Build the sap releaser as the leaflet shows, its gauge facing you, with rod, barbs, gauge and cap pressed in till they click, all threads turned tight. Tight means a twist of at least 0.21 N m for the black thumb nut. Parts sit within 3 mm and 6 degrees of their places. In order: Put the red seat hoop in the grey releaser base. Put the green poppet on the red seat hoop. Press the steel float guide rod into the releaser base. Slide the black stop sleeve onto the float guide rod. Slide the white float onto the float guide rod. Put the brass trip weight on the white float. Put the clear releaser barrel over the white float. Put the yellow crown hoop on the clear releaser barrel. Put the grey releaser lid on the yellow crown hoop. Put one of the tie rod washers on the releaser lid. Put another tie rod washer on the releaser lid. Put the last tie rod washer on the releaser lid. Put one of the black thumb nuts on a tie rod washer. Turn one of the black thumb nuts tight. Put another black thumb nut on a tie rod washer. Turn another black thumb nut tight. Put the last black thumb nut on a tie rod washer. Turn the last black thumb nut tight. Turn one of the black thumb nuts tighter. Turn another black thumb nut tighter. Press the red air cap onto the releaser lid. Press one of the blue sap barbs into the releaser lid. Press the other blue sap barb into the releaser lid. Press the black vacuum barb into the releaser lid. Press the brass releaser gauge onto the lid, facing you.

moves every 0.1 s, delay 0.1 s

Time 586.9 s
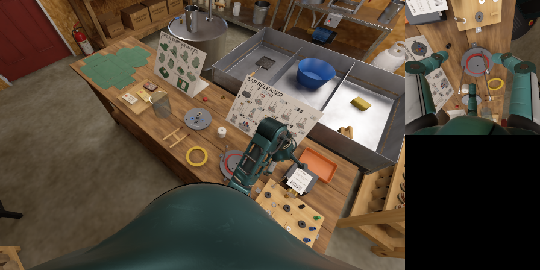C557 R569658319499600501400499491087t500442653i541524652m457525652e520640276 E501557

R549511462499523499500t500509500i490494500m510494500
R549511462500523499500t500510500i490494500m510494500
R549512463500522499500t500512500i490494500m510494500
R545516465499521499500t500512500i495497500m510494500
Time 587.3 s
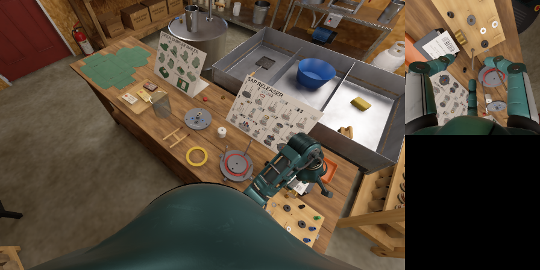C557 R590663302499600501403499525060t500454653i529517652m469518653e529639271 E501557

R541521468499519499500t500512500i496498500m504497500
R540527469500519499500t500512500i497498500m504498500
R541531469500519499500t500502499i496498499m504498499
R540532470499518499500t500506497i489494496m511494496
